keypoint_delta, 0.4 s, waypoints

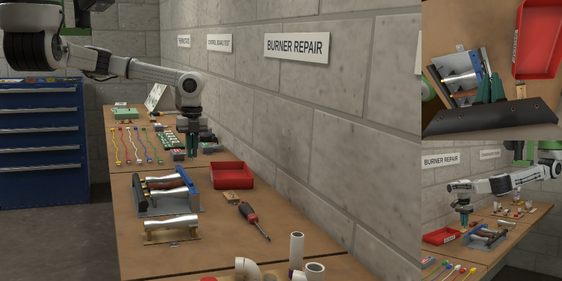R -59 366 1346, 0 100 0, 97 0 23, 8. Base. Camera 481, 0 23 97, 100 -1 0

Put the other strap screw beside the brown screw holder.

R605509417508501501493500498 B500500500
